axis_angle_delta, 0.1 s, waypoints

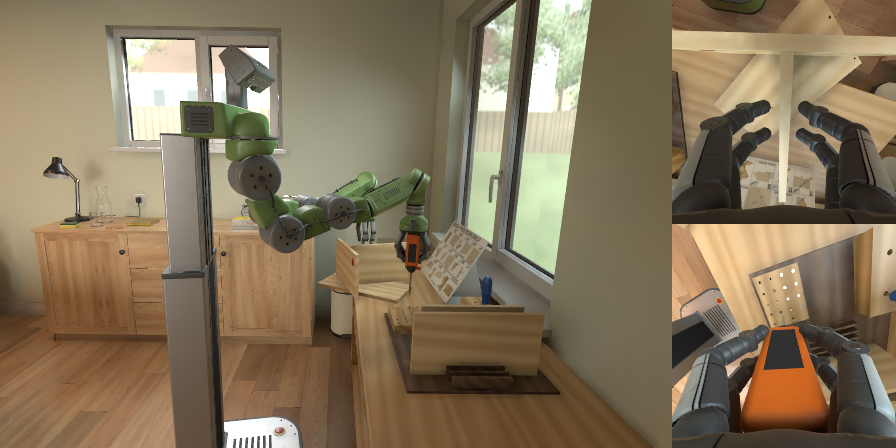R 592 -22 989, 0 -1 -100, 91 -42 0, 32, tips 19 -23 145, 18 24 146, -18 26 146, -18 -25 146. L 537 395 950, 0 0 -100, -9 100 0, 30, tips 18 23 146, 18 -23 147, -18 -23 147, -18 23 147. Base. Camera 118 -1210 1362, 17 96 -20, 98 -17 1

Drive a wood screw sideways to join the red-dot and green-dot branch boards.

right position: -1.3 -0.7 -0.7; rotation: 0.45 -0.81 0.37 0.2; gripper: 1.8; thumb: -0.1 3.6 -1.9; index: 0.2 -5.0 -3.2; middle: 0.2 -5.2 -3.3; ring: 0.2 5.0 -3.3
left position: -0.1 0.0 0.1; rotation: 0.32 -0.82 -0.48 0.4; gripper: 3.1; thumb: 0.0 0.0 0.0; index: 0.0 0.0 0.0; middle: 0.0 -0.1 -0.1; ring: 0.0 0.0 -0.1
base: 0.0 0.0 0.0
